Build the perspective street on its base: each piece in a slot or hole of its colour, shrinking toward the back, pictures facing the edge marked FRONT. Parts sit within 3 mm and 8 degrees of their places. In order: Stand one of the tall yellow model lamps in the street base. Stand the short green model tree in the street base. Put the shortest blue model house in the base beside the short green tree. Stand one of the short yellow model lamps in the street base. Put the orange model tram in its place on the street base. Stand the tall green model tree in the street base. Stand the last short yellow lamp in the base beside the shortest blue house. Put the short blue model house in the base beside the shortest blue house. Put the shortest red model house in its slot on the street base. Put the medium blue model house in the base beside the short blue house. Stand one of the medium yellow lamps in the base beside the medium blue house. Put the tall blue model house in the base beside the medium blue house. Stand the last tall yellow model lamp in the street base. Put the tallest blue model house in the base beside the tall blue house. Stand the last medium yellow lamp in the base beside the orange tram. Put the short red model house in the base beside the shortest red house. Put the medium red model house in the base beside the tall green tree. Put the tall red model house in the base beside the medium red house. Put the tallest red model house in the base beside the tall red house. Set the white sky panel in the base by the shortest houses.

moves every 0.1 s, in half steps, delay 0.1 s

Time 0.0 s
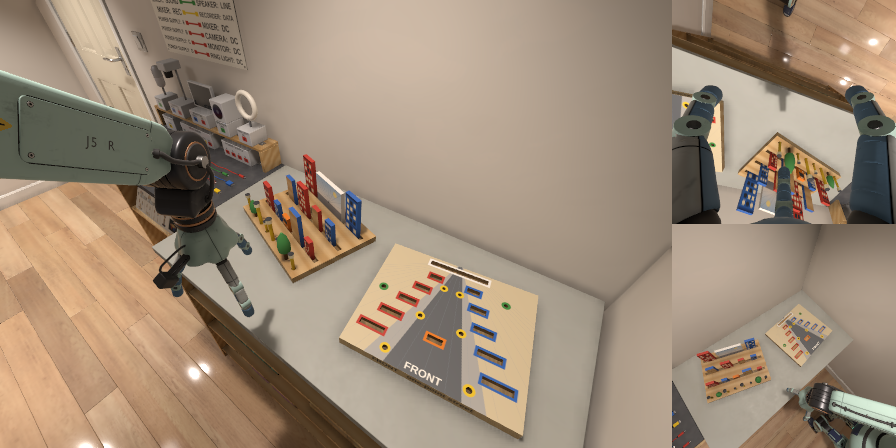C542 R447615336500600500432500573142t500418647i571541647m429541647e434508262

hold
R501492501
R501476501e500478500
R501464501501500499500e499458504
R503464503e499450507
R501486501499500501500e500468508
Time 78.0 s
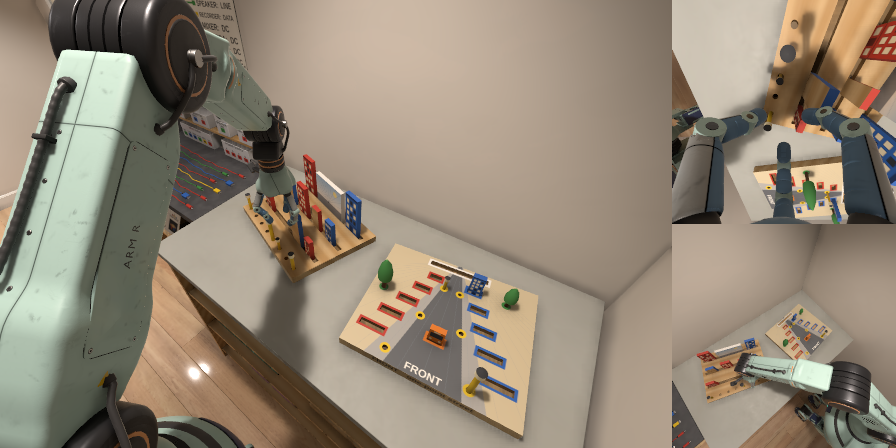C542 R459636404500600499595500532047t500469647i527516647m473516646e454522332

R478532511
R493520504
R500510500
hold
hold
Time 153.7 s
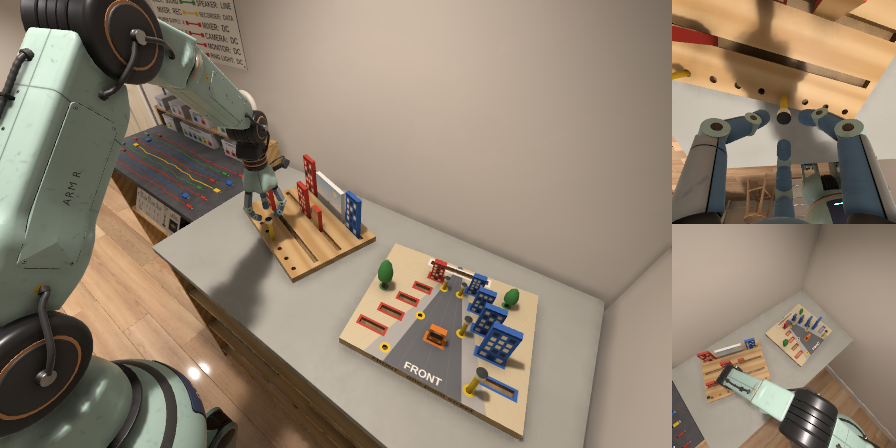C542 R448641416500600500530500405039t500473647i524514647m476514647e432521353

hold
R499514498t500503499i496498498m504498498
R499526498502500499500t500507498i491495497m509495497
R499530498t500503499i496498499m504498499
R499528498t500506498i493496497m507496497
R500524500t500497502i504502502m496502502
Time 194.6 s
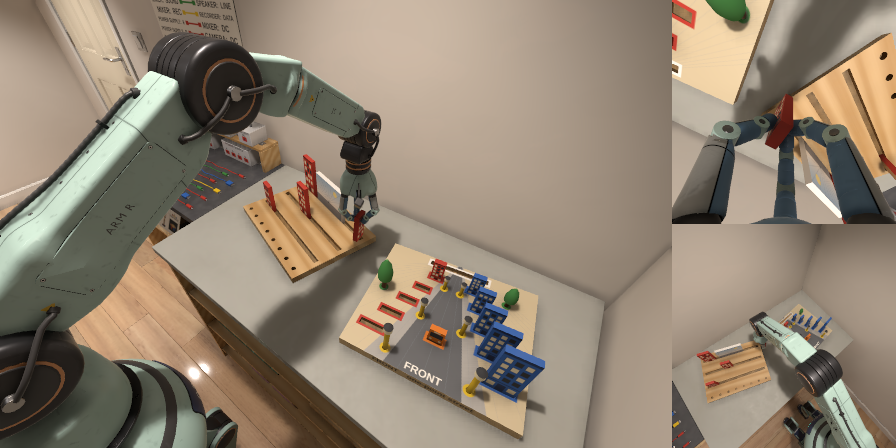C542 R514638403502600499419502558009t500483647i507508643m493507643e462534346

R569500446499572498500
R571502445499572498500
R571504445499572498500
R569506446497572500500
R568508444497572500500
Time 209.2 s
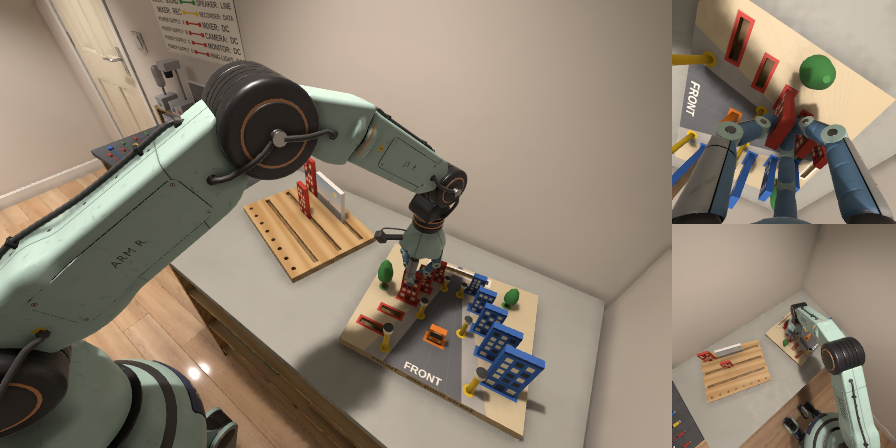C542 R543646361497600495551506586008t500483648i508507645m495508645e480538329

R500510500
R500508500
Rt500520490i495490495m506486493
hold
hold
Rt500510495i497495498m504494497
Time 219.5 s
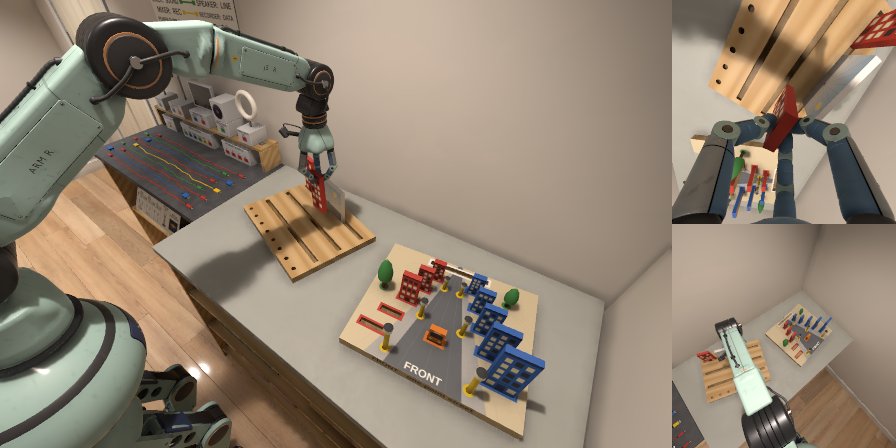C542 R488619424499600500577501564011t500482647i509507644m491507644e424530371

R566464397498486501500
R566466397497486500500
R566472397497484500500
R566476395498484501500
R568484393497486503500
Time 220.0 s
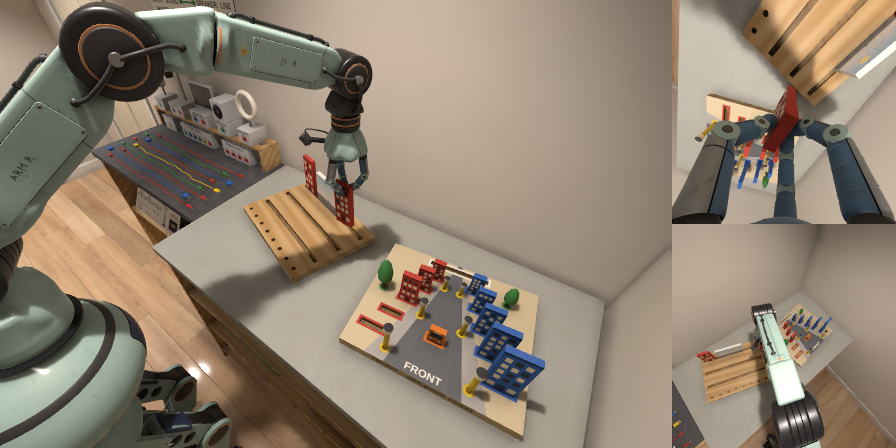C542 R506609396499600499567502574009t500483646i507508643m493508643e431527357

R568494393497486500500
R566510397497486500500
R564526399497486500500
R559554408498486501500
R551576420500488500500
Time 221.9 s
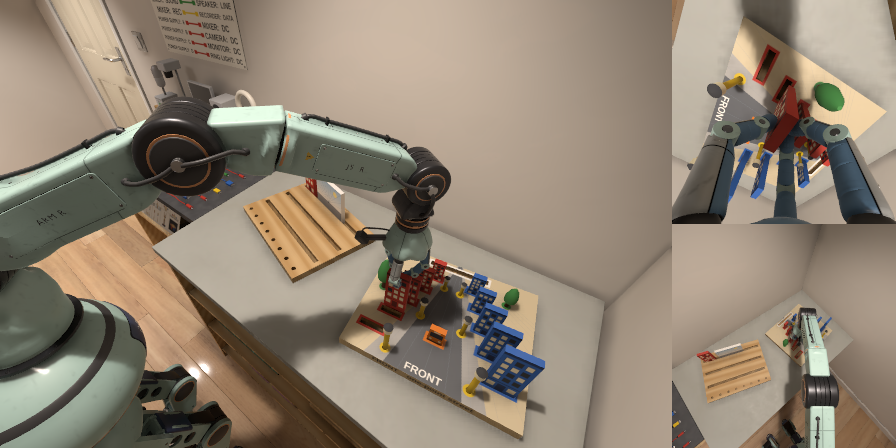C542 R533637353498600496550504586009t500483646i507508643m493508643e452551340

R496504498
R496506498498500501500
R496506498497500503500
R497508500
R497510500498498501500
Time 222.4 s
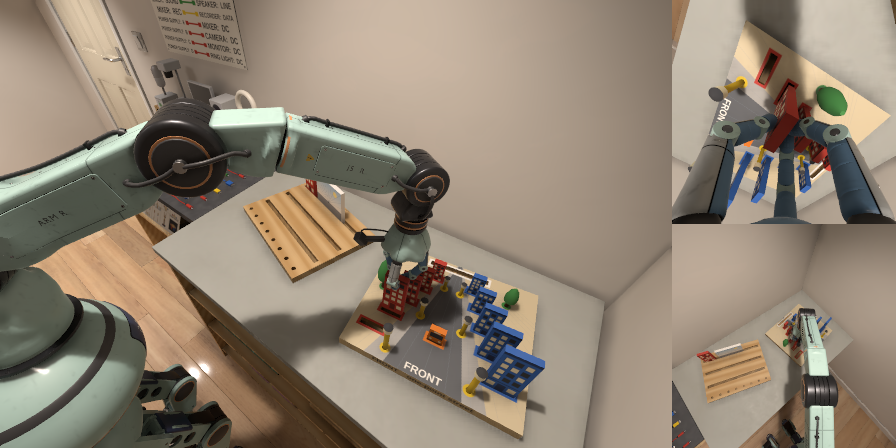C542 R532638352496600494550507586009t500483646i507508643m493508643e452551340

R499510498
R500508500
R500508500
R500510500
R500510500
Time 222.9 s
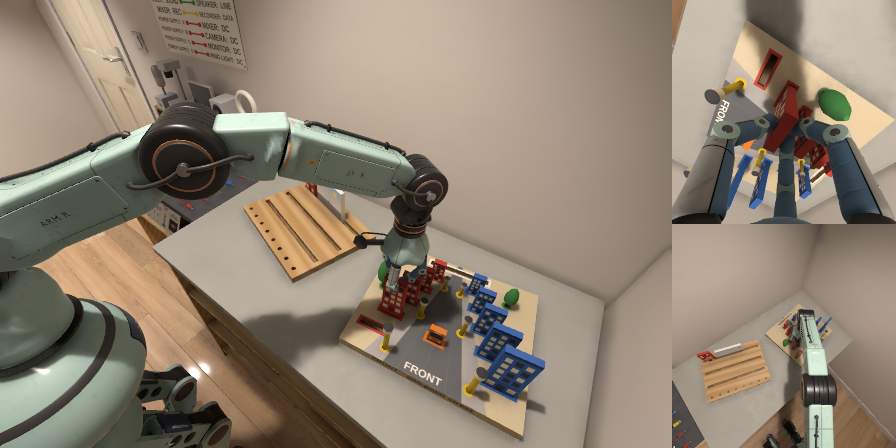C542 R531641352496600494549507587009t500483646i507508643m493508643e452553340

R500510500
R500510500
R500508500
R500506500
R500502500
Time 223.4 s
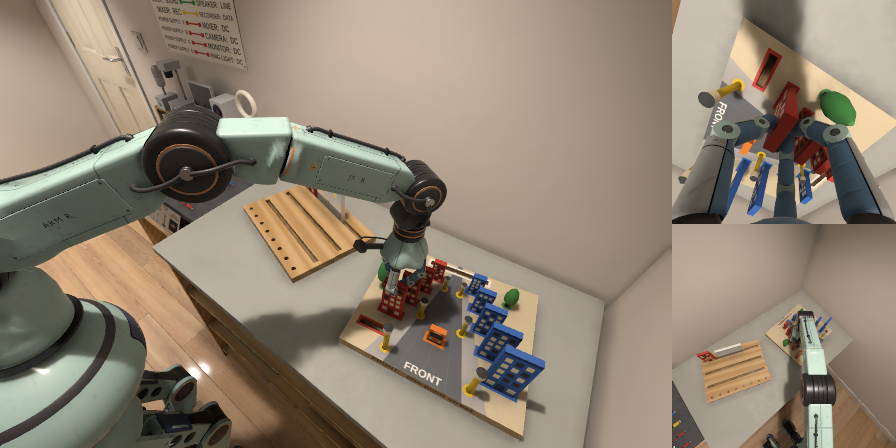C542 R531643352496600494549507587009t500483646i507508643m493508643e453554340

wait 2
Rt500511495i496494497m504494497
Rt500503498i504499501m496499501
Rt500493500i513504504m487504504
Rt500490500i516506504m484506504
Rt500490500i516506503m484506503
Rt500495500i508503501m492503501
Rt500499500i502501500m498501500
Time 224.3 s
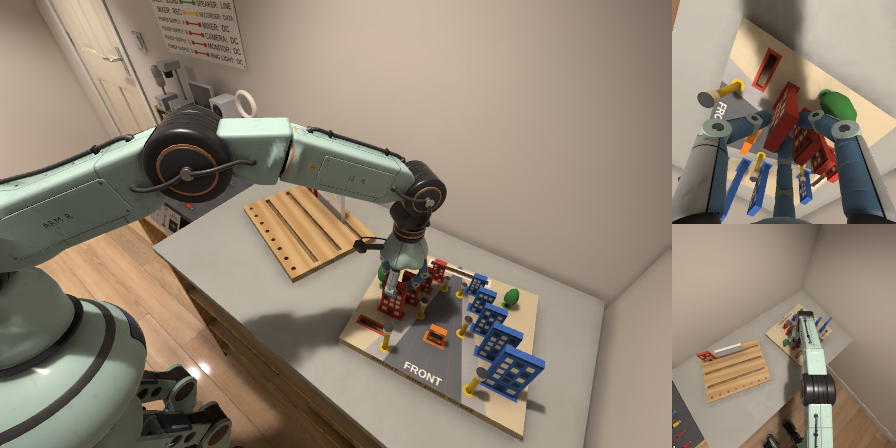C542 R531643352496600494549507587031t500475646i519512646m481512646e453554340

hold
hold
hold
R500490500
R498472501
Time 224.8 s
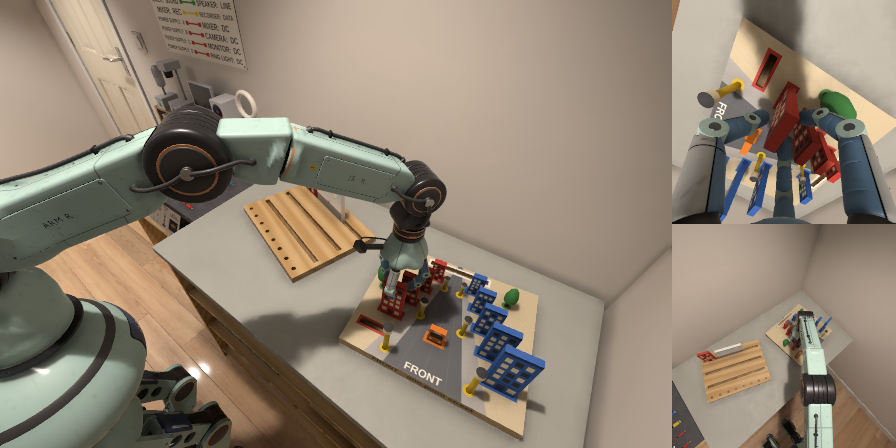C542 R531643352496600494549507587039t500472646i524514647m476514647e453554340

R493452516503502500500
R480436542504506499500
R467434571505508496500
R459442595506510495500
R450458610507512497500
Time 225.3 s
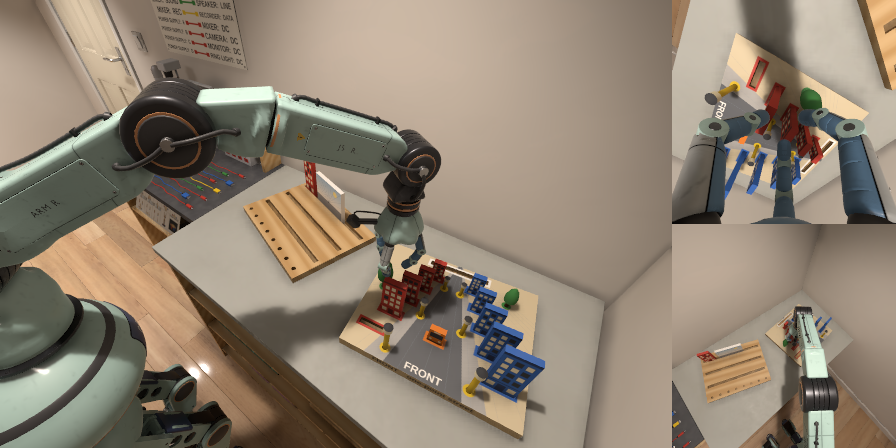C542 R527630361498600497553504585039t500472646i524514647m476514647e448544344

R447472615509512495500
R448480617509512495500
R448486617509512495500
R448490617508512494500
R447494615508514494500
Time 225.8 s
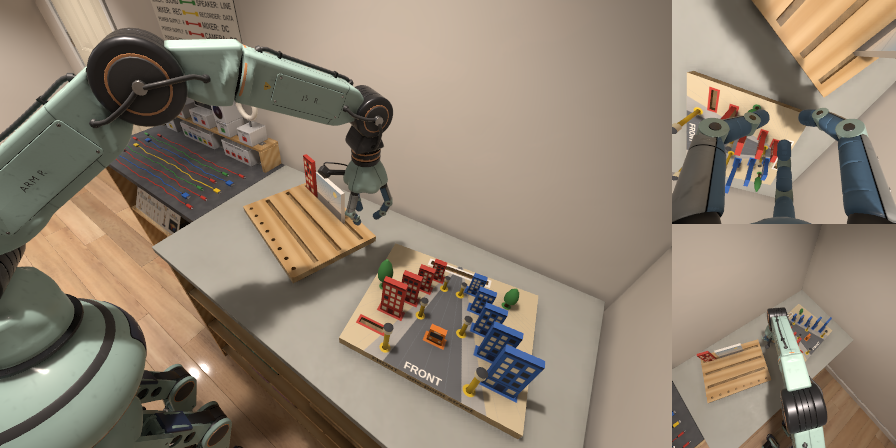C542 R515622390502600503561496579039t500472646i524514647m476514647e437533356

R447496618509514492500
R447500618509512492500
R447500618508512494500
R446500621508512494500
R447502618508512491500
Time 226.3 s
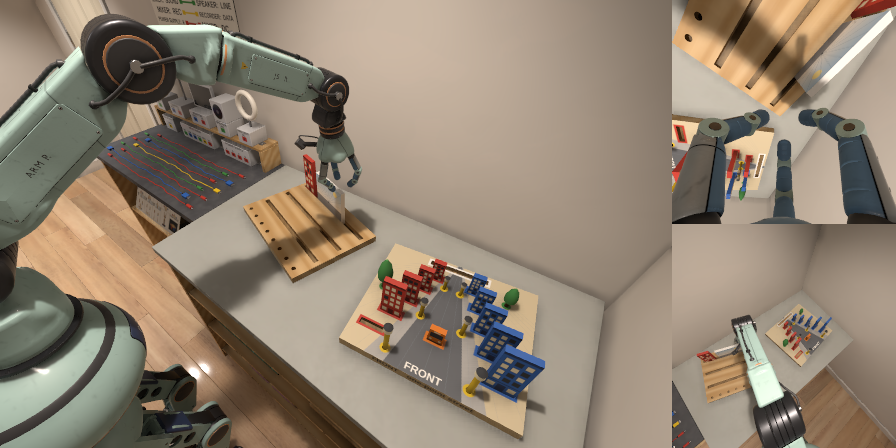C542 R501621422510599510570486570039t500472646i524514647m476514647e427532369

R447504618508512491500
R447504618508512491500
R448508617506512492500
R448510617506512492500
R452514612506512492500
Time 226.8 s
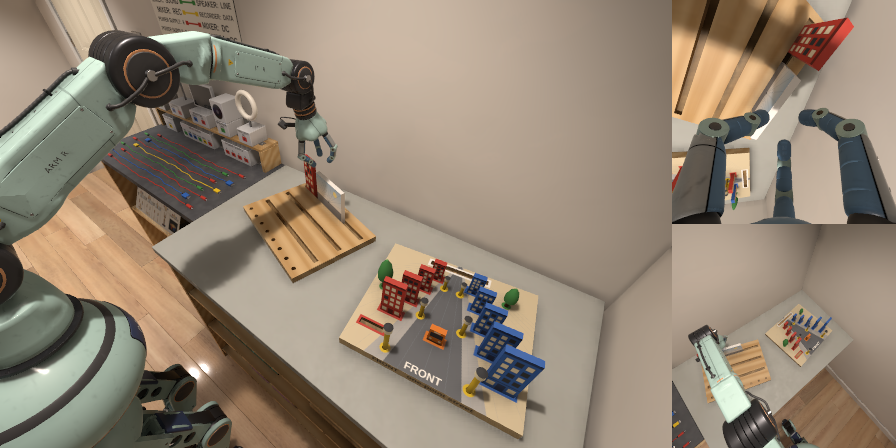C542 R485622458520597514577476559039t500472646i524514647m476514647e419540384

R459516590508510494500
R473520558506506495500
R488518530
R496512511502500499500
R500506503
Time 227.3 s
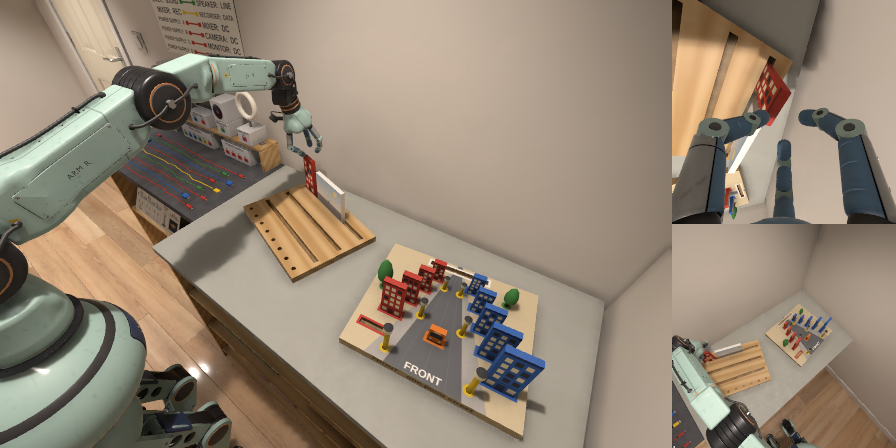C542 R476626479526595517580469552039t500472646i524514647m476514647e414555395

hold
hold
hold
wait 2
R499518498500502500500
R499534498
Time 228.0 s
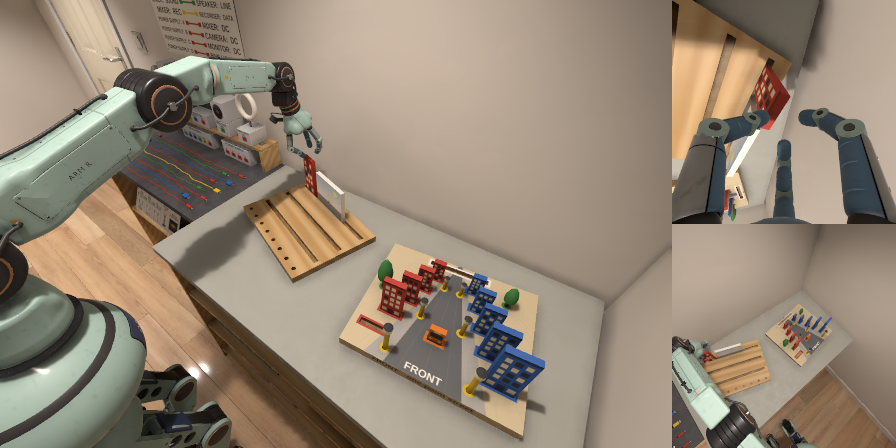C542 R475628479526595517580469552039t500472646i524514647m476514647e414556396

R500542500
R502540499
R502528499
R500514500
R500506500
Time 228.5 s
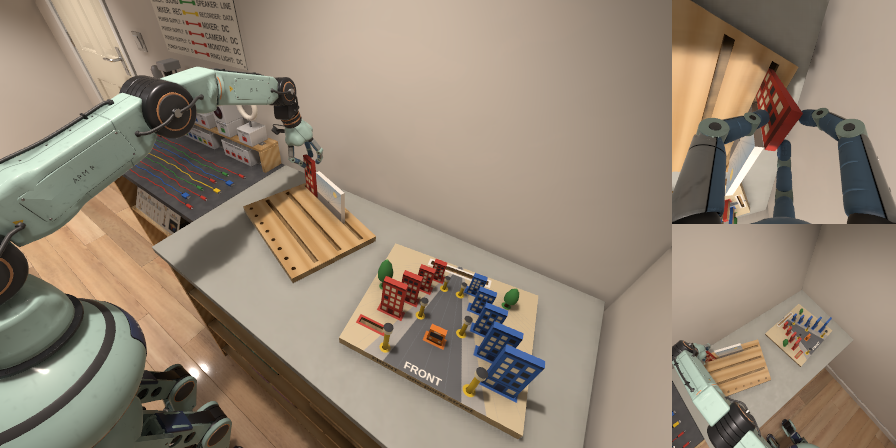C542 R475637479526595517580469551039t500472646i524514647m476514647e414559396

hold
hold
Rt500505500i495497500m505497500
Rt500511500i490494500m510494500
Rt500511500i490494500m510494500
Rt500511500i490494500m510494500
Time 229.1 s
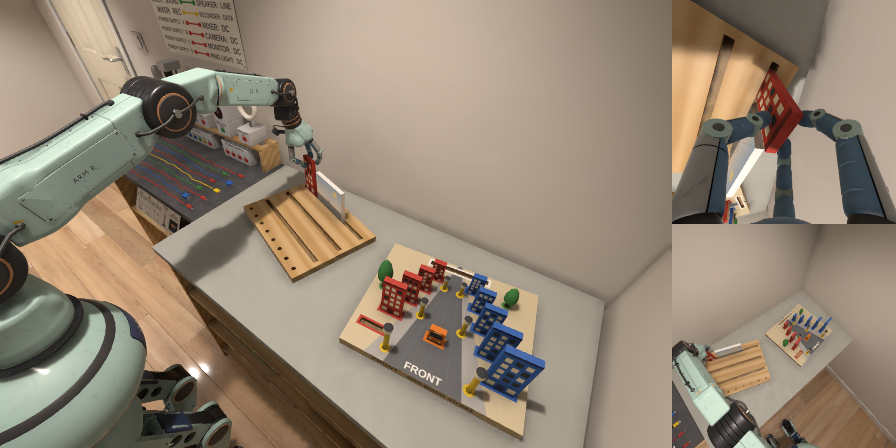C542 R475638479526595517580469551033t500475646i521513647m479513647e414559396

Rt500502499i497498498m503498498
Rt500506496i492494494m508494494
Rt500510493i487491490m513491490
Rt500511494
R500496500t500513494i489491493m511491493
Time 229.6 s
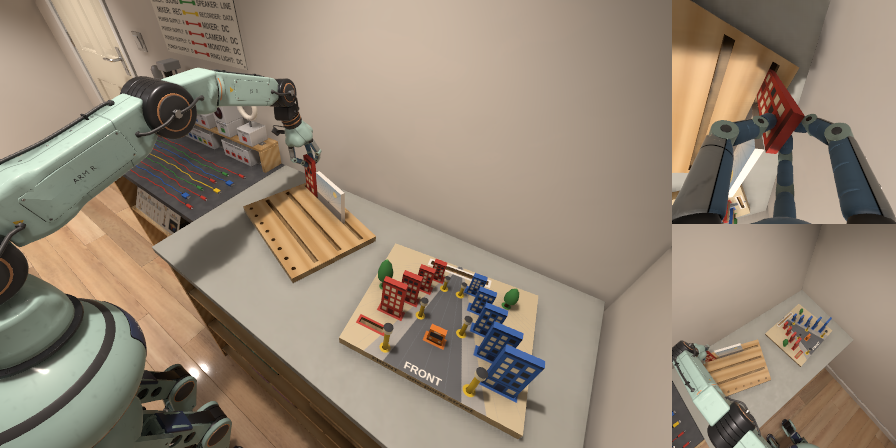C542 R475638479526595517580469551014t500482646i510509644m490509644e414559396

R500482500
R500460500m508491495
R502426499
R502398493
R506384482498498501500
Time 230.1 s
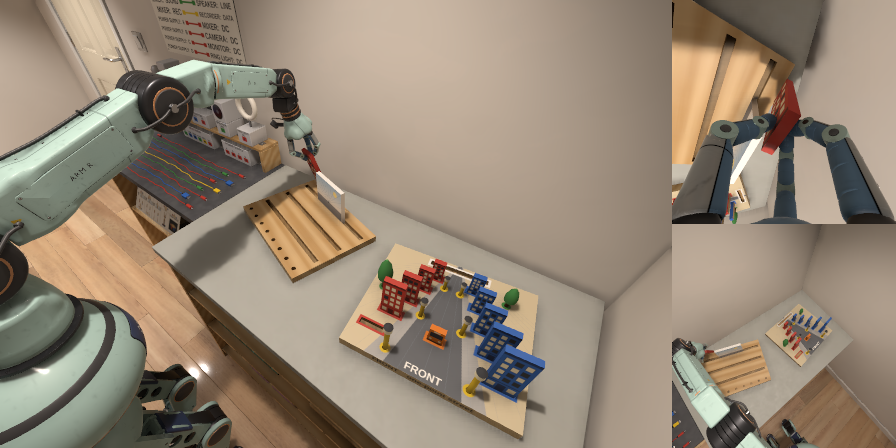C542 R475631479526595517580469551008t500482646i506507642m494507643e414555395

R510384468500496503500
R518392446498494504500
R526406425495492504500
R531434405497490505500
R535458391497490505500
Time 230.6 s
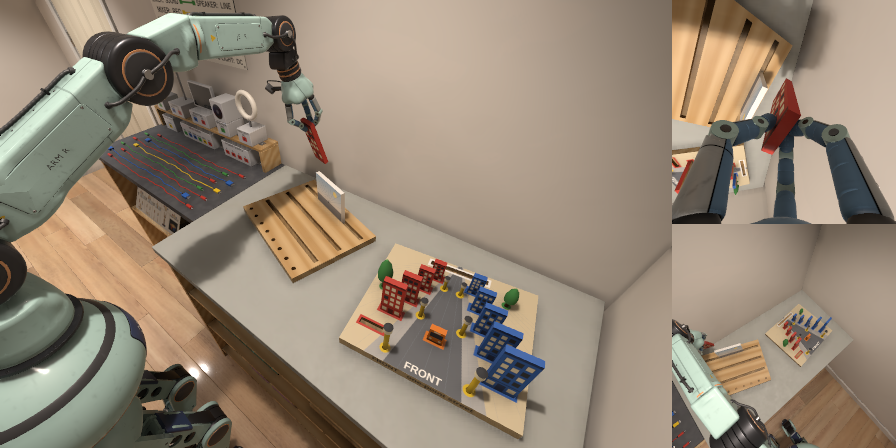C542 R479599467523596517578471555008t500482646i506507642m494507643e414538386

R539472383495490507500
R541478382494488508500
R542478381492488506500
R541478382494488505500
R538480382494488505500
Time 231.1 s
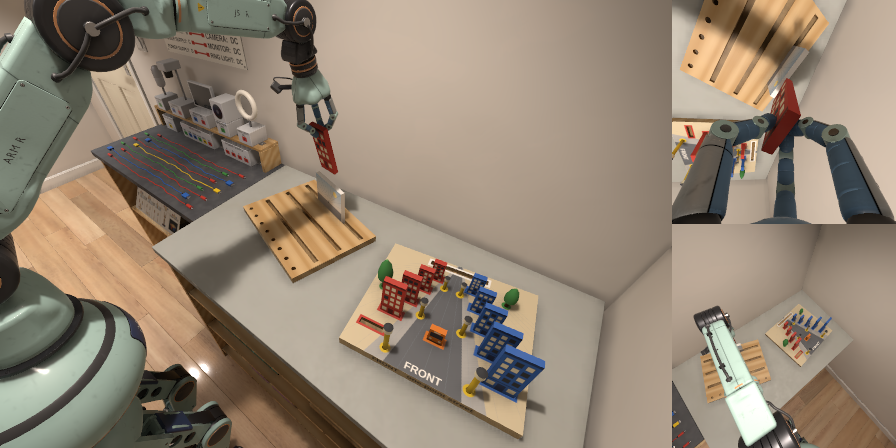C542 R490590435516598515573478565008t500482646i506507642m494507643e416520368

R539480383494488505500
R540480385492488506500m506493495
R541482382492490506500i494494496
R541488382494490505500
R541496382494488505500
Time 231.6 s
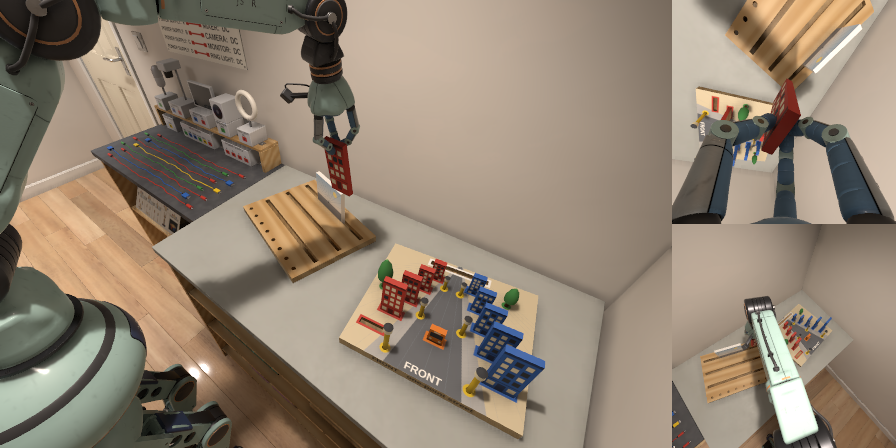C542 R501585403510599511566485574008t500482646i506507642m494507642e419514353

R539504380494488505500
R539512383493488503500
R539526386493488503500
R538542389491488505500
R536562399493490503500
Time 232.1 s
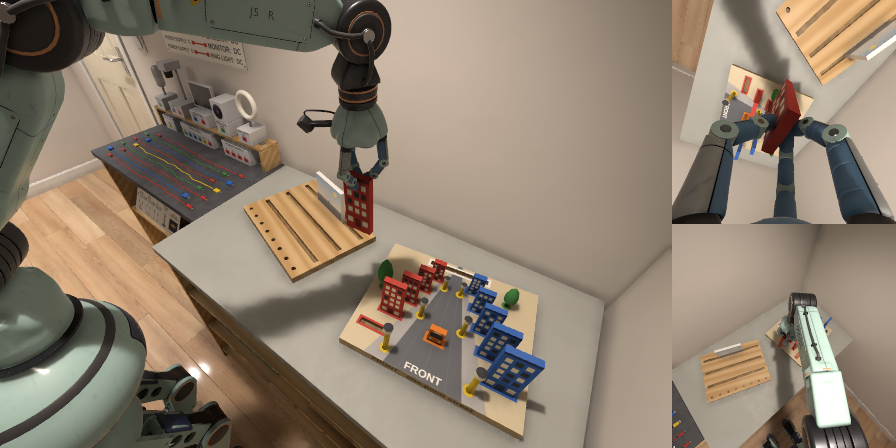C542 R511588370504600507557492581008t500482646i506507642m494507642e426514342

R531578411494492502500
R523596427494494502500
R518606446496494501500
R512612464
R506606479
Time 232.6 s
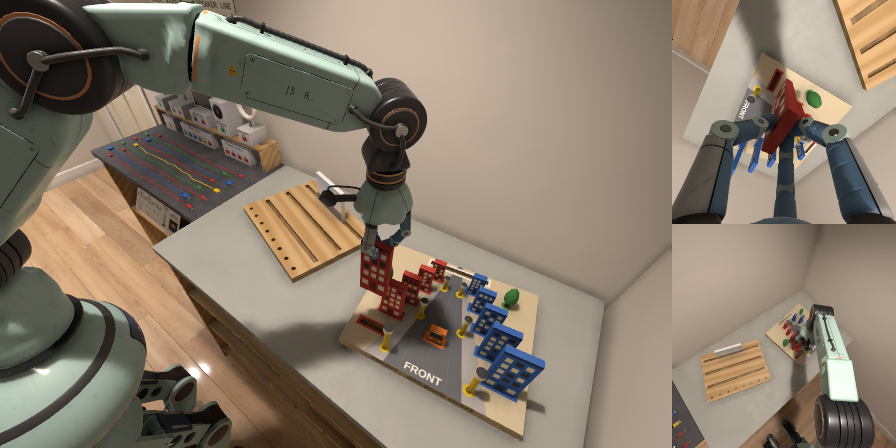C542 R519611347501600502551498586008t500482646i506507642m494507642e436523335

R502580490
R500552497500500500500
R500524500
R500510500
Rt500513494m506494496
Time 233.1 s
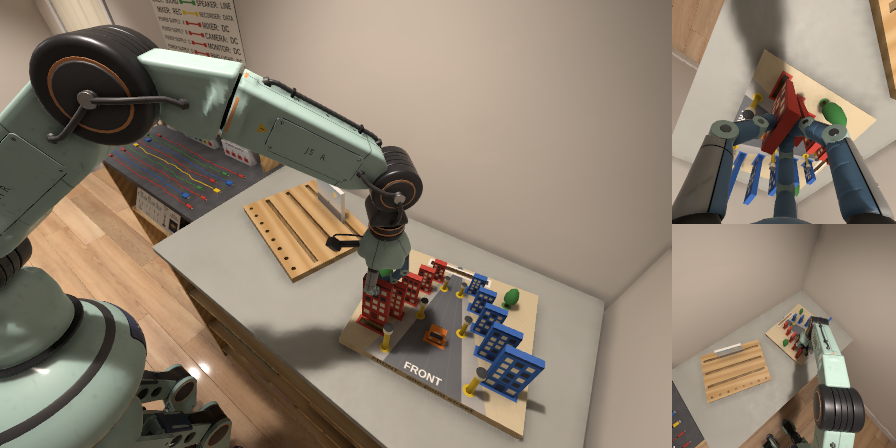C542 R520630344500600502550498586008t500482646i506507642m494507642e442530334

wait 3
R500500500
hold
hold
R500500500498500501500
R497502500
R497506500498500501500
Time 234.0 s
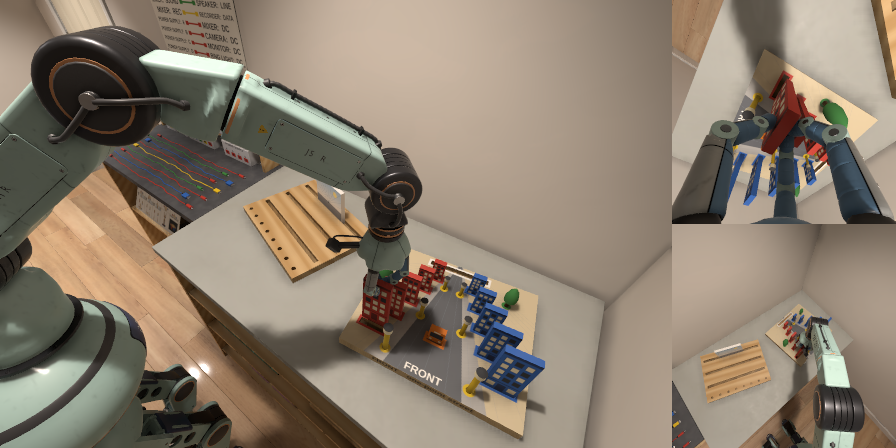C542 R520630344500600501550499586008t500482646i506507643m494507642e442530334

R497506500497500500500
R497508500496500501500
R497508500
R497508500
R499508498
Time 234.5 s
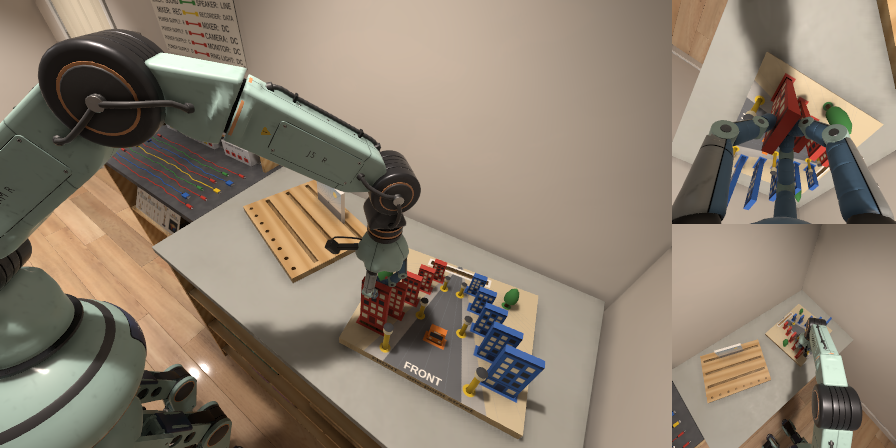C542 R519632344500600499550501586008t500482646i506507643m494507643e442531335

R500508500
R500508500
R500510500
R500510500
R500510500
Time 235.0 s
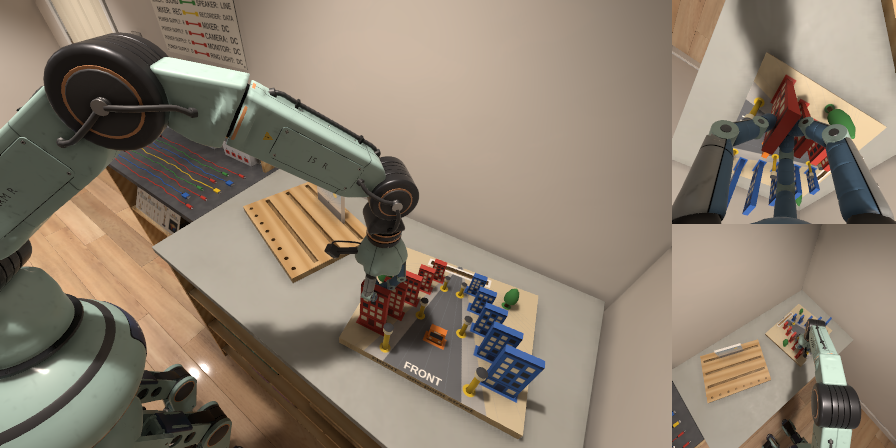C542 R519635344499600499550501586008t500482646i506507643m494507643e443532335

R500508500
R500506500
R500504500
hold
hold
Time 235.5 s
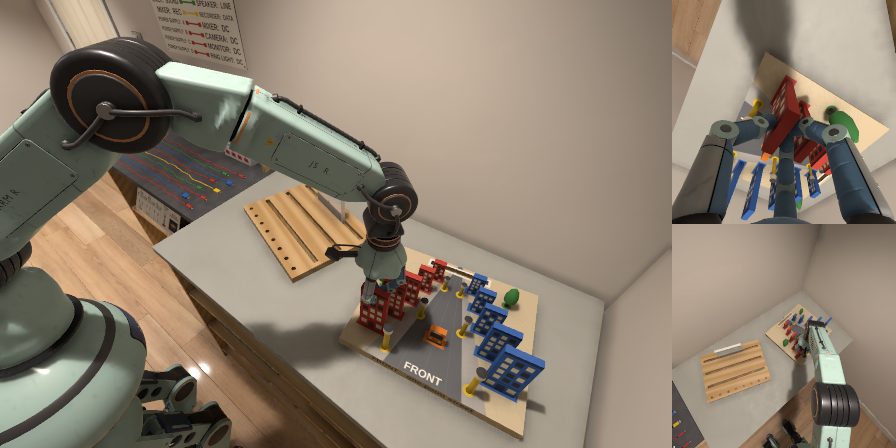C542 R519637344500600499550501586008t500482646i506507643m494507642e444533335

Rt500507497i497497498m503497498
Rt500499500i499500500m501500500
Rt500498500i502501500m498501500
Rt500496500i504502500m496502500
Rt500492500i510505501m490505501
Rt500492500i512505503m488505503
Rt500496500i511504503m489504503
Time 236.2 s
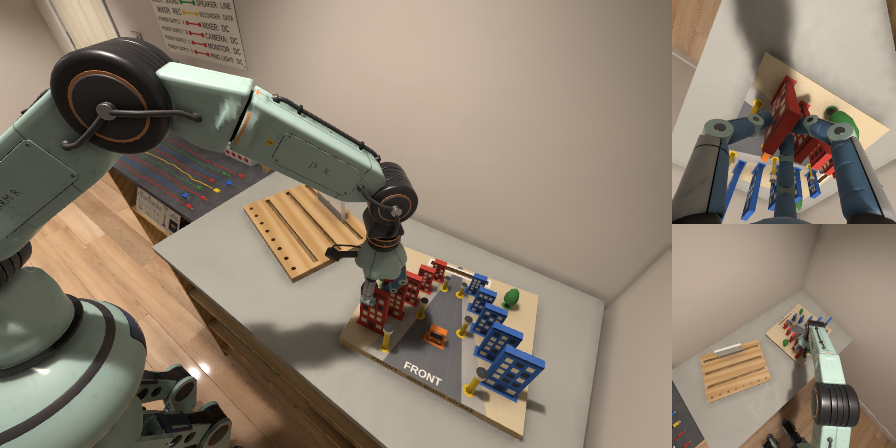C542 R519637344500600499550501586019t500476646i511510643m490510643e444533335

Ri508502502m492502502
hold
Rm497500501
R500492500
R500476503
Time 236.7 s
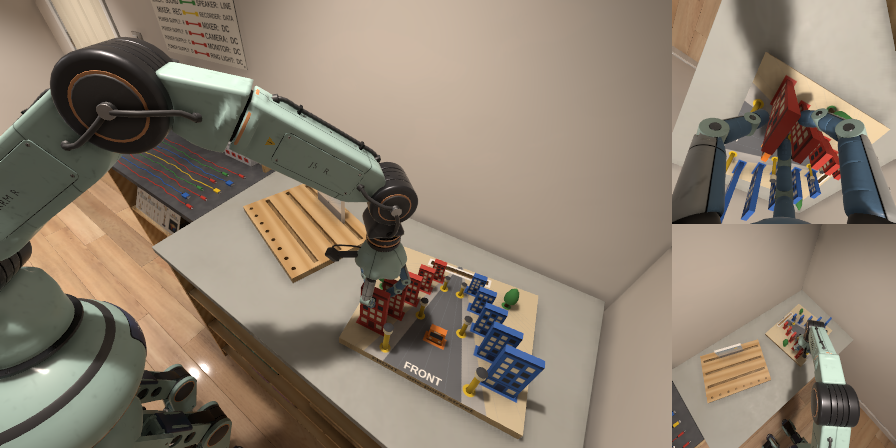C542 R519637344499600499550501586038t500472646i523514646m477513646e444533335

R497456513i501500501
R492438532500504500500
R487436560502508499500
R479448589504510499500
R473464610504512499500
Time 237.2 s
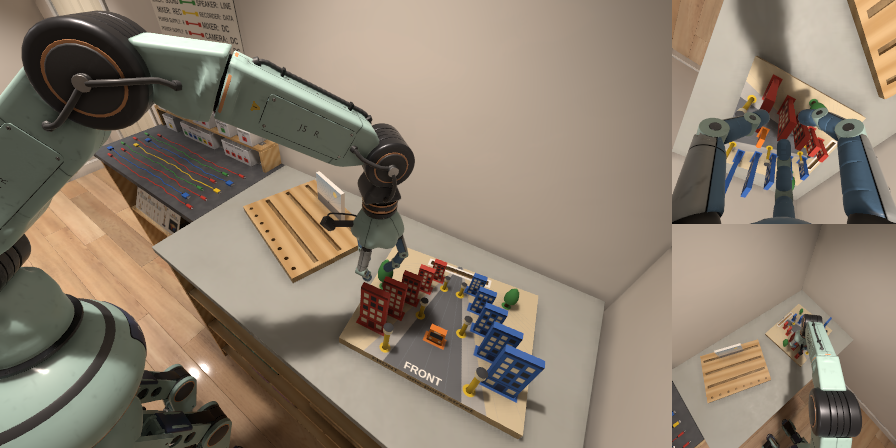C542 R517623353500600500554500584039t500472646i524514647m477513647e439527338

R471478616503514497500
R471490616503516497500
R472498615504516499500
R472504615504514499500
R472506618505514496500
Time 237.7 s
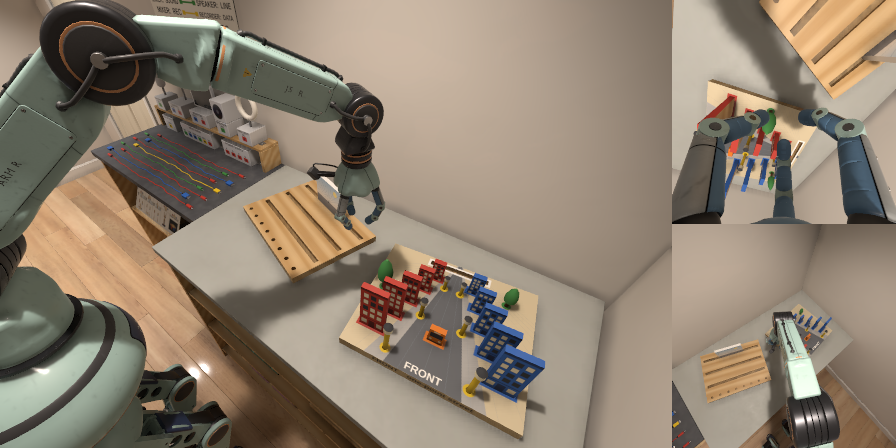C542 R510619382502600502564497577039t500472646i524514647m477513647e433525351

R471508619505514496500
R471512616505514496500
R472514615505514496500
R472516618503514497500
R474518617503514497500
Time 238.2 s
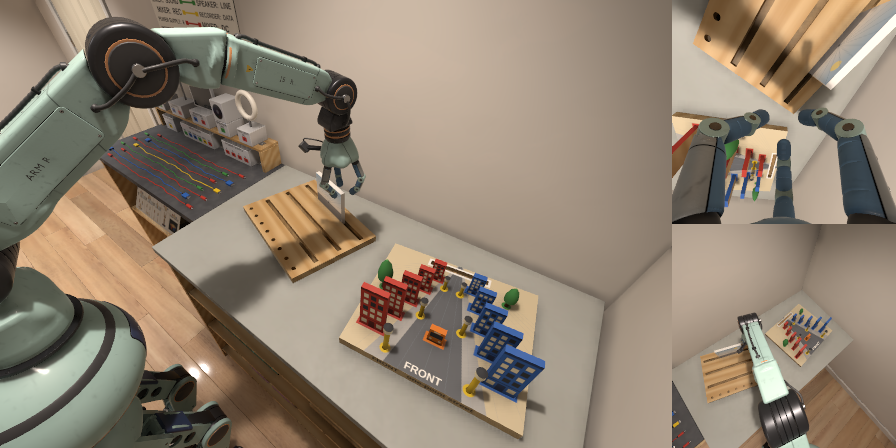C542 R502622415506600505574492567039t500472646i524514647m477513647e430532366

R472522618505514496500
R473528612503514495500
R477534601503512495500
R482538579503510497500
R490536544
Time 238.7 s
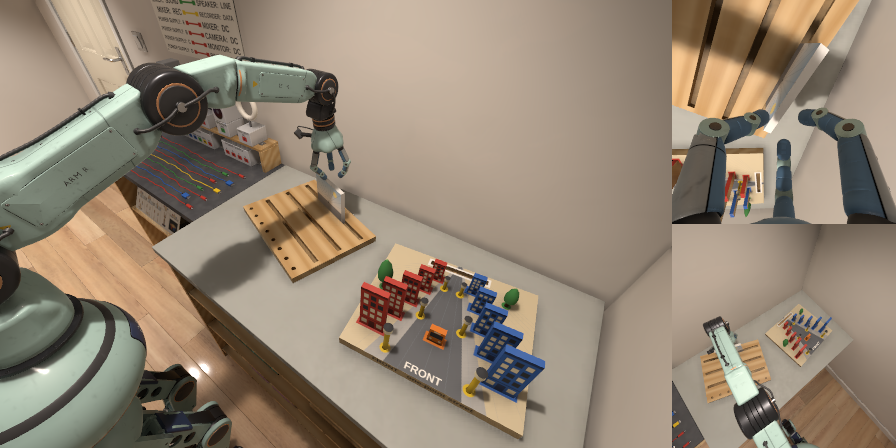C542 R494630448510599506582488556039t500472646i524514647m477513647e428550382

R497526518502502499500
R499514506
hold
R500502500
hold
hold
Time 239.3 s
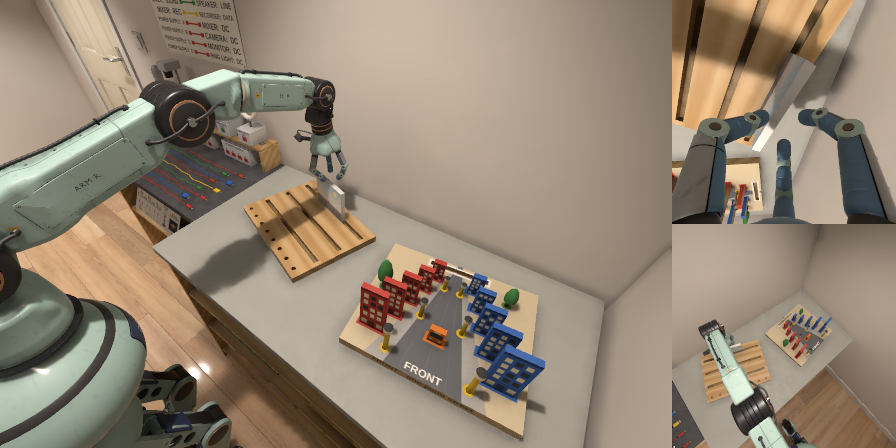C542 R493635452511599507583487554039t500472646i524514647m477513647e428559386

hold
R500500500
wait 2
R500516500
R500532497503500500500
R500538497
R502534499
R500528500
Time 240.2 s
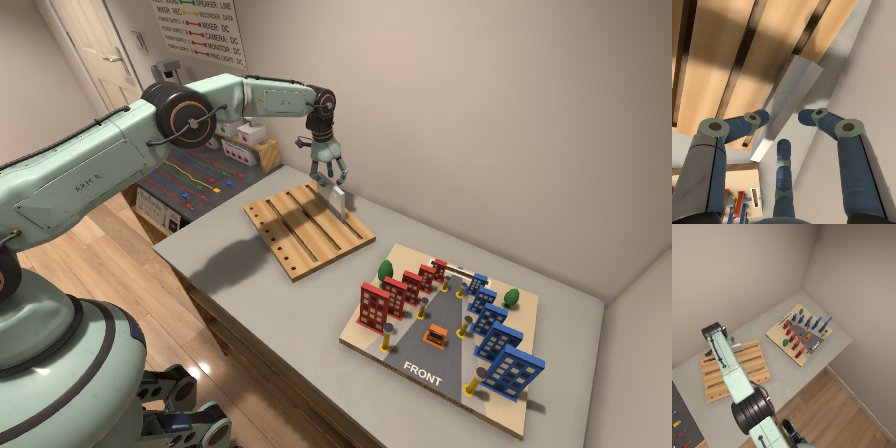C542 R493640452510599508583487554039t500472646i524514647m477513647e428559386

R500516500
R500506500
hold
hold
hold
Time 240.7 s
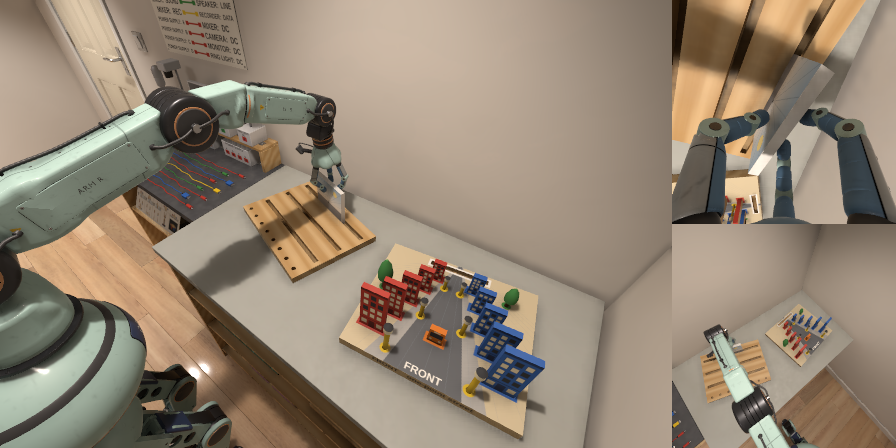C542 R493644452511599508583487554039t500472646i524514647m477513647e428561386

Rt500511500i489494500m510494500
hold
Rt500512500i488493499m511494500
Rt500502499i496498498m503498498
Rt500505497i493495495m507495495
Rt500510494i488492491m512492491
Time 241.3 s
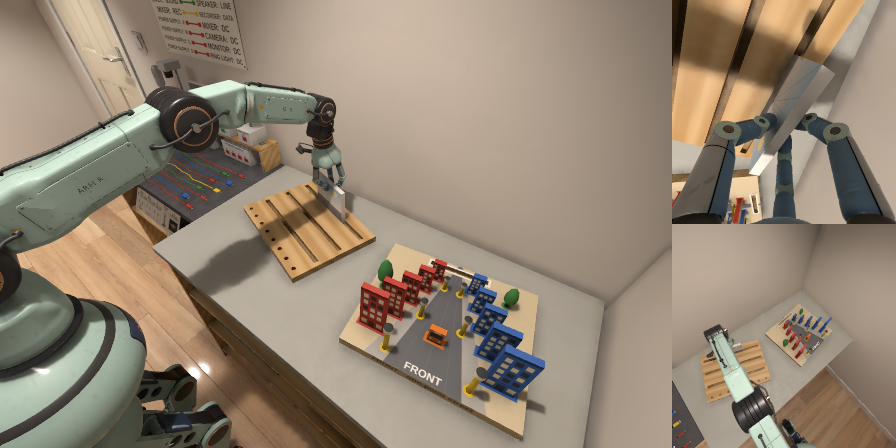C542 R493644452511599508583487554018t500482647i514509647m486509648e428561386

Rt500512494i487491492m513491492
Rt500513494
R500490500
R500474500
R497454503
